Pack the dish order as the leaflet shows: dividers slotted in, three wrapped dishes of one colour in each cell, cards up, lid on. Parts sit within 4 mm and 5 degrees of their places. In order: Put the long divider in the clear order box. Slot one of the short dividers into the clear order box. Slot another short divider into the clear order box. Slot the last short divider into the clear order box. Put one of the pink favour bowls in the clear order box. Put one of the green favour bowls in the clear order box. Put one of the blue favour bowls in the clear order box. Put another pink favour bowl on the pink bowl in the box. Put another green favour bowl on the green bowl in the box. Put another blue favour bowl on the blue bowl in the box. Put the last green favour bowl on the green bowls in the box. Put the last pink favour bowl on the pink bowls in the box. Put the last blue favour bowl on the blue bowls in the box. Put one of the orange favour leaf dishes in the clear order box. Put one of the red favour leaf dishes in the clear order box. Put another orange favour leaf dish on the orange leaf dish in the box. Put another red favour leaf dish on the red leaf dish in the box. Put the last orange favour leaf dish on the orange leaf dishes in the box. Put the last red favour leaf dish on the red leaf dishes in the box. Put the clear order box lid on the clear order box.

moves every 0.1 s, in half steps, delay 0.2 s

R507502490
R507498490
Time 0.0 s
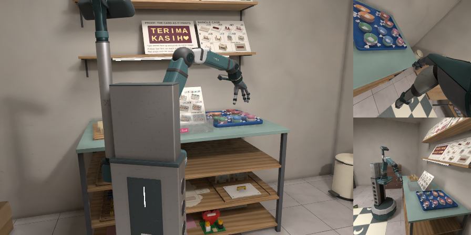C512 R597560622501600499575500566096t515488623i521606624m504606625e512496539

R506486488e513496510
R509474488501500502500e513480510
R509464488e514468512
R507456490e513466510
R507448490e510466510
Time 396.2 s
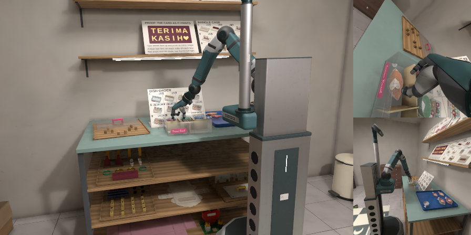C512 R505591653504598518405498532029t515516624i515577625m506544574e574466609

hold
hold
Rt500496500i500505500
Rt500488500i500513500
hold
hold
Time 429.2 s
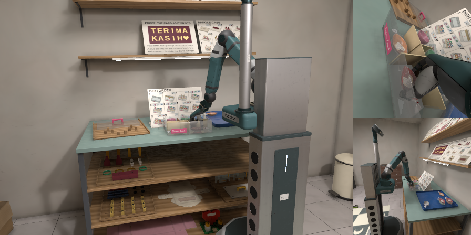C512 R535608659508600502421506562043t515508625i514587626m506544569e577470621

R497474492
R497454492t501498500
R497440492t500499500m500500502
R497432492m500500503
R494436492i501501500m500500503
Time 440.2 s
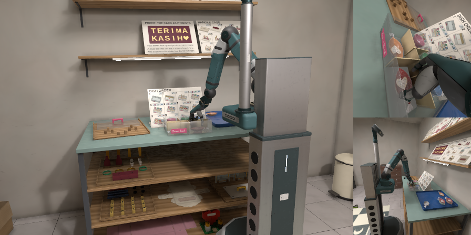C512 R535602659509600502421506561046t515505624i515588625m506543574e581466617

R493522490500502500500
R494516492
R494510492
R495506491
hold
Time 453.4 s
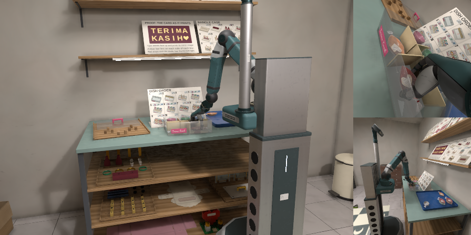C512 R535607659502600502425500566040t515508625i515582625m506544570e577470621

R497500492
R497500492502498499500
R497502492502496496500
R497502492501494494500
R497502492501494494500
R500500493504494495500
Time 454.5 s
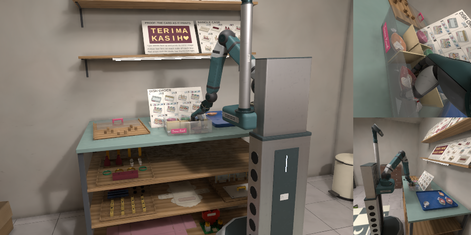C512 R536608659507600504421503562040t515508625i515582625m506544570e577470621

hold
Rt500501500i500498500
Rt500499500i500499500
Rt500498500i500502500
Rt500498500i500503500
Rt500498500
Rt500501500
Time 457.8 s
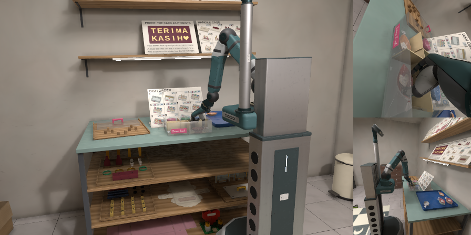C512 R538606659511597521410501543029t515516624i515577625m506543574e578468619

R495504491
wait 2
R495504491498504501500i501500500
R495504491496508501500
R495504494492512503500t501501500
R495504494491516505500
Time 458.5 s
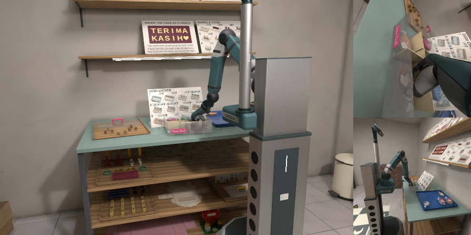C512 R537606659511597521410500543029t515516624i515577625m506543574e578469620

R495504494489518506500
R496504495489520506500
R498504494489518506500
R497504492491516505500i500501500
R497500492494512505500
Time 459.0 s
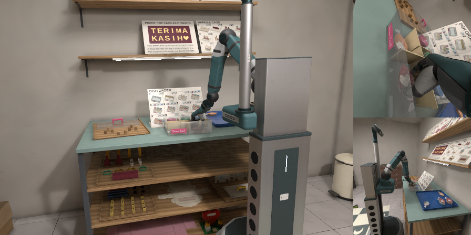C512 R537606659508599511417500555030t515516624i516577625m506543574e578469620

R497496492497508502500
R497478492
R495456494
R495438494500502500500
R495434491i500499500
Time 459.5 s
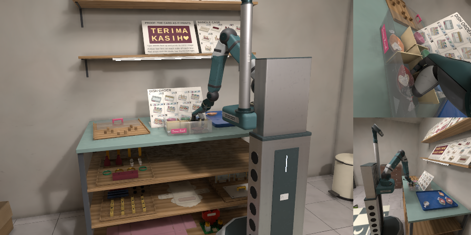C512 R538604659505600506422501562029t516517624i516578625m506543574e580467619

R495442491
R494454492
R494474492
R494490492
hold
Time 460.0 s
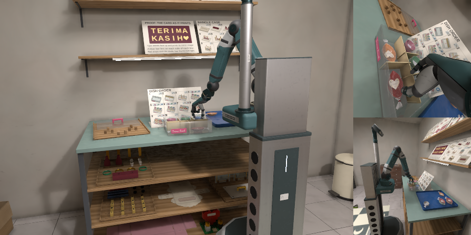C512 R538590659505600505422500563029t516517624i516577625m506543574e590458609

hold
Rt500496500i500504500
R504502505500506500500t500485500i500515500
R515502523498512501500
R531502547498522501500
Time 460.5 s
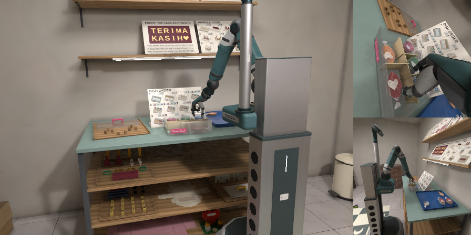C512 R538587660505600505422501563032t516514624i516579625m506543574e591457608

R544500567498528504500
R551500582498532504500
R557502590498534504500
R557504597499534506500
R557504600499532506500
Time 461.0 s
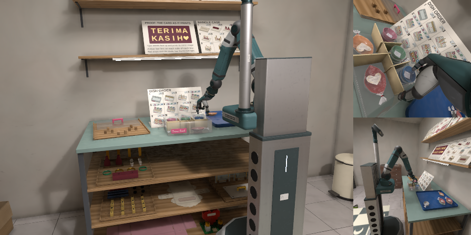C512 R548587677503600501439501579051t516501624i516592625m506543574e594459614

R555506601501530504500
R552506601501528504500
R551506602501526504500
R548508605501524504500
R546508606501522504500
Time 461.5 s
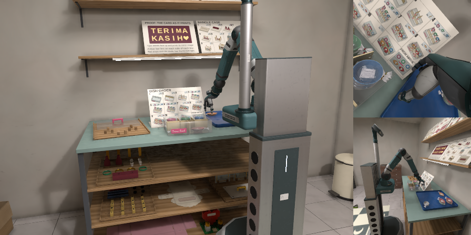C512 R561588704498600499464500593051t516501624i516592625m506543574e598464626

R542510607501520504500
R539510606501518504500
R537510608501516504500
R533512608501514504500
R530512608501514504500
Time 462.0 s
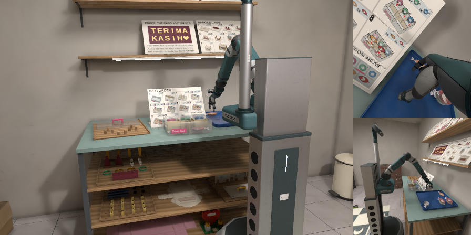C512 R570591730494600499480500598051t516501624i516592625m506543574e601475641

R527512608502512503500
R523514606502510503500
R521514603502510503500
R518512595502508503500
R513510573502506503500
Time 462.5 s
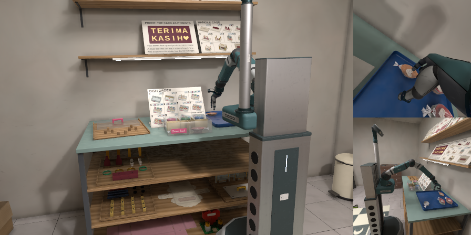C512 R577594762491600499493500600051t516501624i516592625m506543574e603493655

R509508548502504503500
R505504524
hold
R502500496503500500500
hold
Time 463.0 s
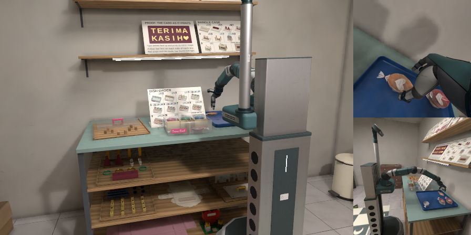C512 R579596778489599500498500600051t516501624i516592625m506543574e604514664

hold
R501500494500496497500
R498500494502490493500
R495502491504484489500
R493502490505478486500
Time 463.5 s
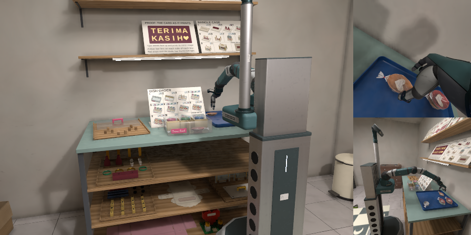C512 R578596778490600501496499600051t516501624i516592625m506543574e603514664

R493504490505476484500
R493506490505474481500
R493504490505472481500
R493504490507472480500
R491504492508472481500
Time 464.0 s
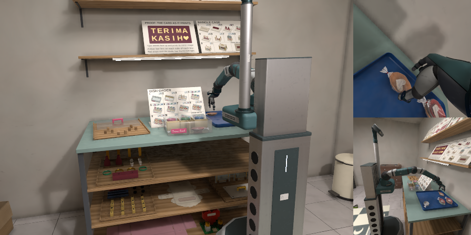C512 R577597777505600505474497597051t516501624i516592625m506543574e602514663

R491504492507474482500
R493510490507476482500
R497518492505478484500
R505532496503486488500
R510544500
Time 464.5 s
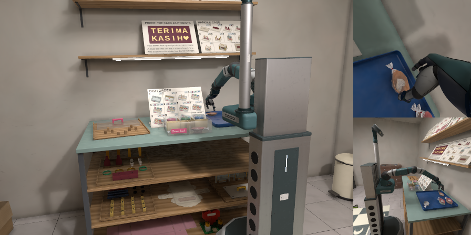C512 R575599777520597514451497587051t516501624i516592625m506543574e600514663

R513540500
R510530497
R506516495
hold
hold
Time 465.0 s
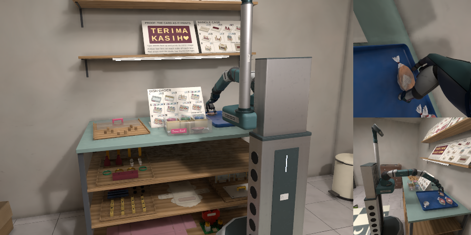C512 R576608778523596515447499585051t516501624i516592625m506543574e600522665

Rt499504500i499495500
Rt499506500i499494500
Rt500506500i500494500
Rt500505500i500494500
Rt500505500i500494500
Rt500505500i500495500
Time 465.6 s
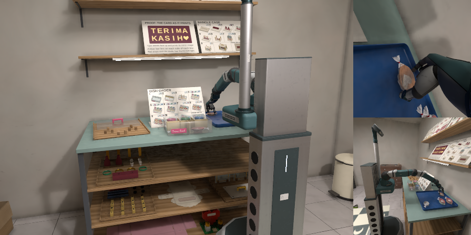C512 R577608779523596516447499585043t515506624i515586625m506543574e600523665

Rt500504500i500495500
Rt500502500i500497500m500500499
Rm500500497
hold
Rt500504500i500496500m500500497
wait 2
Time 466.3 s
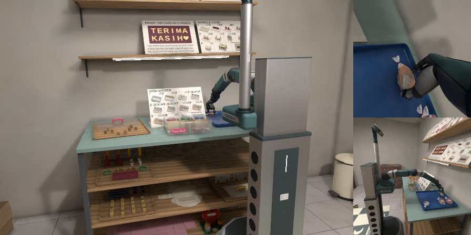C512 R577608779523596516447499585038t515510624i515581625m506544571e600523665

R501492492
R501474492
R501452492
R503430490
R505430474
R508458441
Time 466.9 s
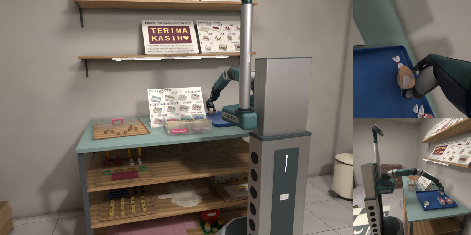C512 R576603778523596516447499585038t515510624i515581625m506544570e600519664

R510488414
R510506399
R512514395500498500500
R512512395
R511514406497498500500
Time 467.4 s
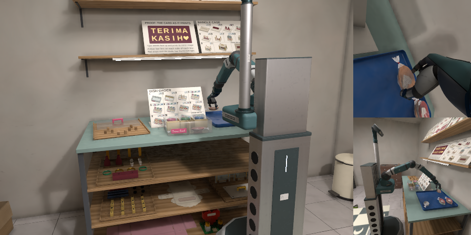C512 R578594763522596516447498585038t515510624i515581625m506544570e601495656

R508532431
R505550461
R502554483
R502544493
R500528497
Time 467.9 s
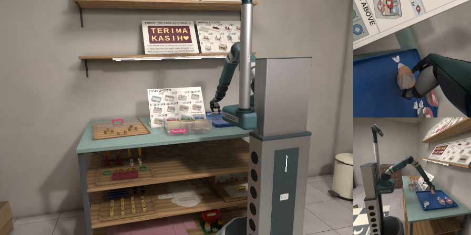C512 R580601742522596516446498584038t515510624i515581625m506544570e602485650

R500516497
hold
hold
hold
Rt500502500i500498500
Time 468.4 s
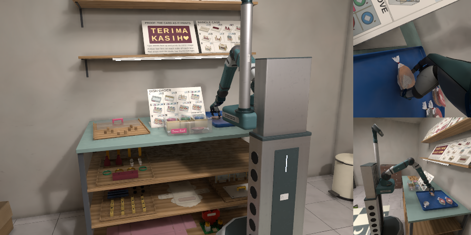C512 R580608742522596516446499584038t515510624i515581625m506544570e601489652

Rt500501500i500499500
Rt500498500i500502500
Rt500496500i500504500
Rt500492500i500510500m500500501
Rm500500502
Rt500496500m500500503
Ri501502500m500500503
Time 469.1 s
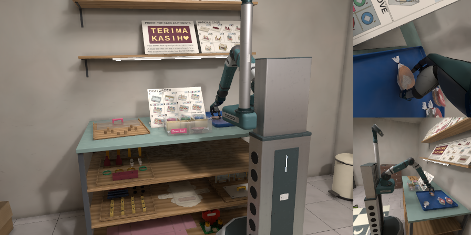C512 R580608742522596516446499584042t515507624i514584625m506544570e601489652

hold
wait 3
R502494499
R502482499
R499468496502502503500
R494456495508506507500
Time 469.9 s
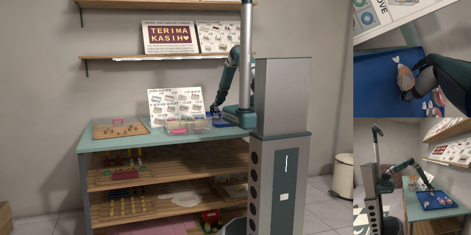C512 R580608742522596516446499584052t515501624i515592626m506543574e601489652

R488454497514510515500
R483470498519514521500
R479486499521514524500
R479492499522514526500
R478492497522514529500
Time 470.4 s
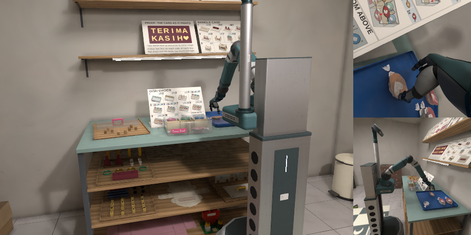C512 R577598742514596523453486587052t515501624i515592626m506543574e601483648

R478492497522512529500
R478494497522510529500
R480494497519510528500
R482496496517508525500
R486498498513504520500
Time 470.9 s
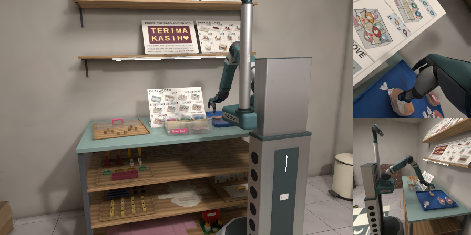C512 R571595743496592540468461587052t515501624i515592626m506543574e599484649

R492500499509502511500
R498500497504502505500
hold
hold
R499500498500500500500
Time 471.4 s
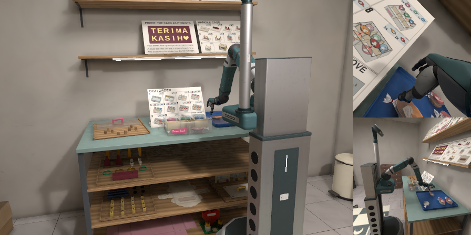C512 R567594743482585550481447583052t515501624i515592626m506543574e598487650

R499502498497500500500
R499506498492500499500
R498514497488500497500
R499534496488500497500
R497546500490500497500
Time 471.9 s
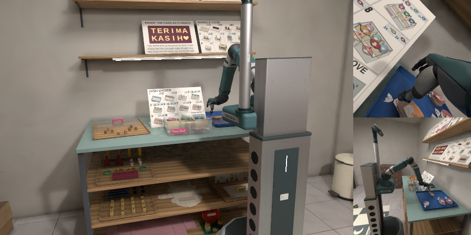C512 R567595743482587547481450585052t515501624i515592626m506543574e598487650

R496546508
R491534517497500500500
R489518531
R489504544
R495500549502500499500
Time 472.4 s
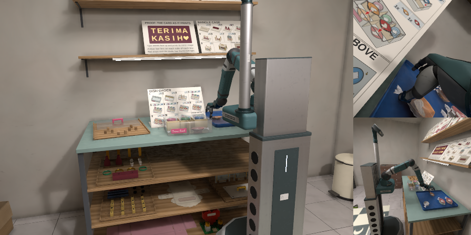C512 R565605746484590541480456588052t515501624i515592626m506543574e596493654

R503500546
R508498537502502499500
R509496521
R504488502502500499500
R504478489497500500500
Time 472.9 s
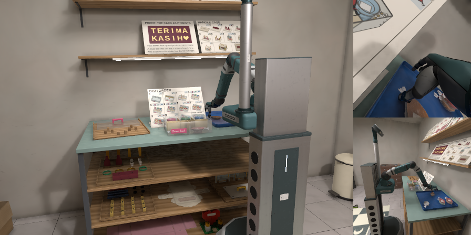C512 R565605758485590541481456588052t515501624i515592626m506543574e597499657

R512460483491504502500
R524456479482508503500
R535470473475510504500
R543488467471514505500
R547496466466516506500
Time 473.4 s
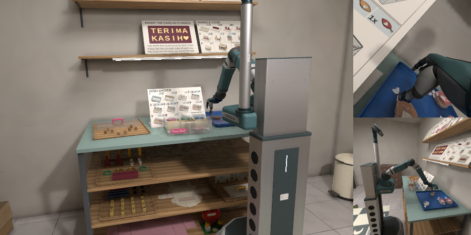C512 R568597754485593534484464592052t515501624i515592626m506543574e599492654

R547496469468516504500
R544496471470516503500
R539498475474514502500
R531498481481510502500
R520498487488508501500
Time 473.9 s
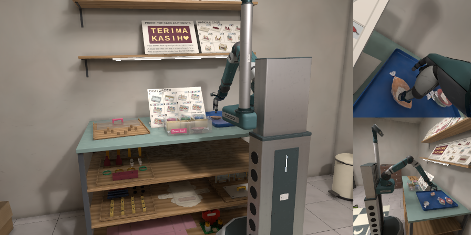C512 R579596746484598511498488599052t515501624i515592626m506543574e604484649

hold
R506500498497500500500
hold
R503500498500500500500
R500506497
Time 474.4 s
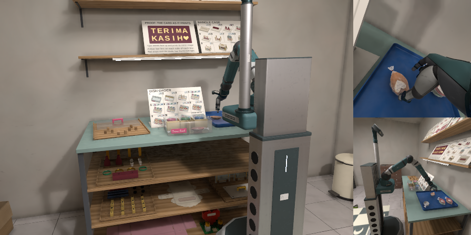C512 R583596744484599502504499600052t515501624i515592626m506543574e606482649

R496522495500498500500
R492538496502496499500
R492548496502496499500
R492548496
R495538496
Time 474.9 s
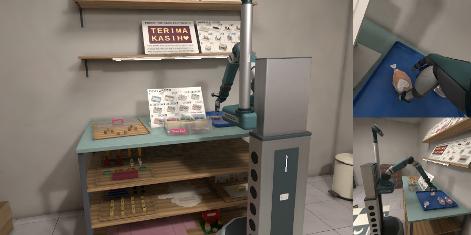C512 R581601743484599502502498600052t515501624i515592626m506543574e605485650

R497524500
R500512497500500500500
hold
hold
hold
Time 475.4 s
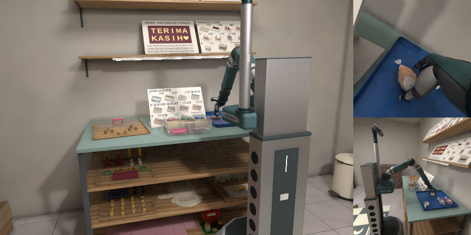C512 R580609743484599502501499600052t515501624i515592626m506543574e604490654

Rt501505500i500496500
hold
Rt501505500i500495500
Rt500505500i500495500
hold
Rt500504500i500495500
Rt500504500i500495500
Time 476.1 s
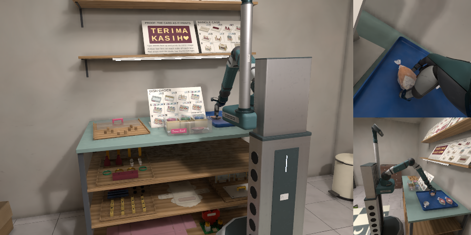C512 R580608743484599502501499600043t515507624i515586626m506543574e604490654

Rt500501500i500498500
Rt500502500i500498500m500500498
Rt500503500i500497500m500500497
Rm500500497
Rm500500498
hold
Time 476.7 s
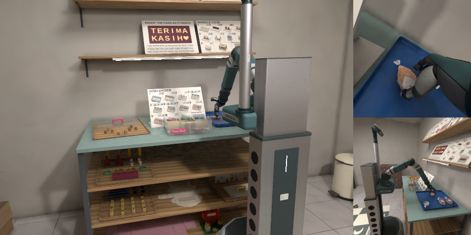C512 R580608743484599502501499600040t515509624i515584626m506544573e604490654

R502498499
hold
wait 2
R502494496
R502474496
R502450496
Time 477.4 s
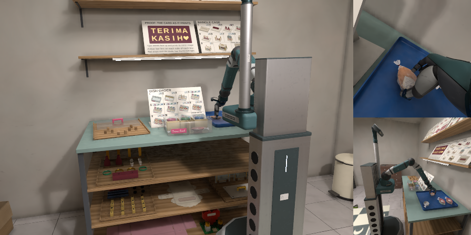C512 R580608743484599502501499600040t515509624i515583626m506544570e604490654

R500428493500498500500
R494420479
R485432448500496500500
R476450420500492500500
R467468404500490500500
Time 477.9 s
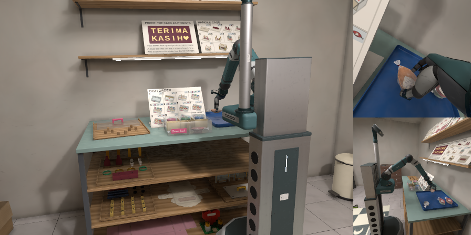C512 R579592740484599502500498600039t515509624i515583626m506544570e604481647

R460480399498490501500
R454486397497488500500
R446486397497484500500
R440488400498484501500
R434492402498482501500
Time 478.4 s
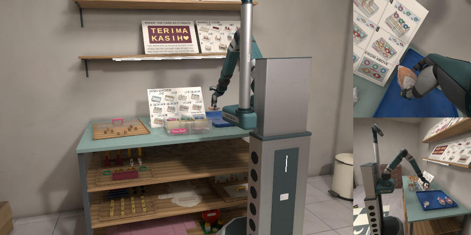C512 R570585715484599500490498600039t515509624i515583626m506544570e603466631

R428494404498480501500
R424494407498478501500
R418498409498476501500
R413500413498476501500
R408500417498476501500
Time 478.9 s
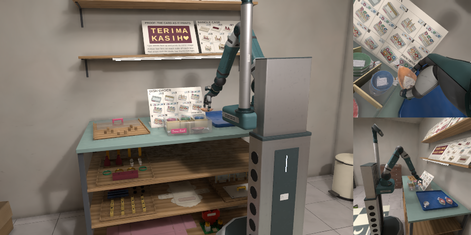C512 R556582693484599497475499597039t515509624i515583626m506544570e599459618

R404502418498476501500
R399504418498474501500
R396506421498474501500
R396508424498476501500
R398510427500478503500
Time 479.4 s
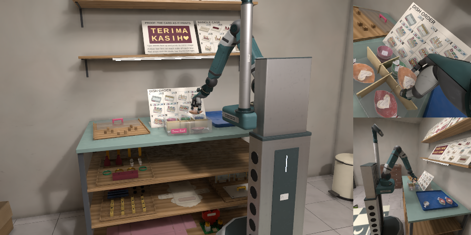C512 R534582673485599493453499588039t515509624i515583626m506544570e592458611

R400510433500480503500
R411510440498482501500
R429508451500486500500
R452504464
R475502477501498502500
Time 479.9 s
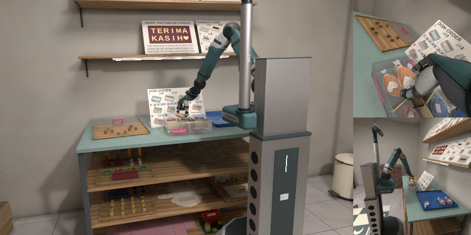C512 R510584657486598488436500577039t515509624i515583626m506544570e582461609

hold
R493502485
hold
R493506488500502500500
R495520486498506504500
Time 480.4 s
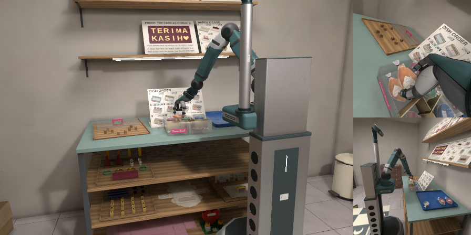C512 R506585654486598488434499575039t515509624i515583626m506544570e579463609

R496534488499508506500
R496546488
R494550489501502502500
R494550489
R494546489500502500500
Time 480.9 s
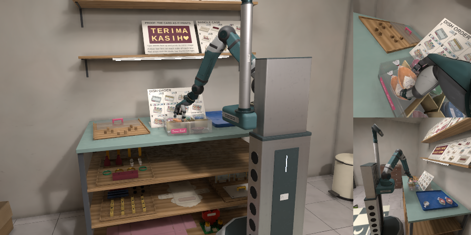C512 R506592654482598487436499577039t515509624i515583626m506544570e576466611

R496534488
R497524490
R497518490
R494512489
R494506489
